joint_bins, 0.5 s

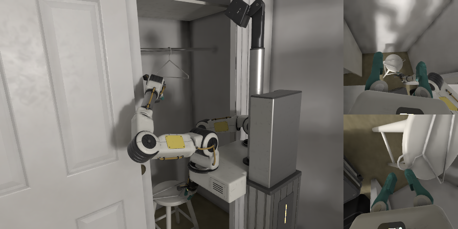R joints -24 92 4 83 -144 23 -104, 435 -22 506, 43 0 -90, 90 0 43, 18. L joints 95 85 141 129 109 -66 -151, 393 202 1181, 79 -38 -49, -38 -92 11, 72. Torso joints 585. Camera -565 750 1349, 81 -55 -23, -57 -82 -5

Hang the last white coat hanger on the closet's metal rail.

128 131 128 125 128 128 127 64 129 130 127 131 127 129 128 255 128
